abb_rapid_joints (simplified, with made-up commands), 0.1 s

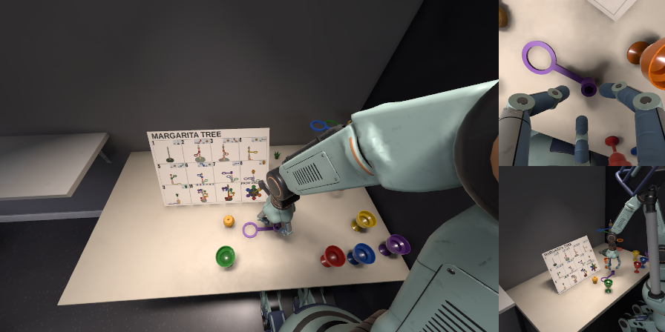R joints -19 5 137 -8 28 117, 274 102 77, -1 -1 -100, -1 -100 1, 47, tips 0 -27 147, 29 17 147, -29 17 147. Torso joints 162. Base. Camera 56 205 666, 62 -4 -79, -6 -100 0
MoveAbsJ [-19.4,5.1,137.1,-8.5,28.0,117.0], v10, fine, tool0;
g_MoveTo 47.1;
Set_thumb [0.0,-26.8,146.9];
Set_index [29.5,16.8,146.6];
Set_middle [-29.4,17.0,146.8];
Set_torso [162.1];
Set_base [0.0,0.0,0.0];

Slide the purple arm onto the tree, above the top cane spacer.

MoveAbsJ [-19.0,7.1,137.8,-8.7,24.6,117.0], v80, fine, tool0;
g_MoveTo 47.4;
Set_thumb [0.0,-26.7,146.9];
Set_index [29.3,16.8,146.7];
Set_middle [-29.4,16.9,146.8];
Set_base [-0.1,0.0,0.0];
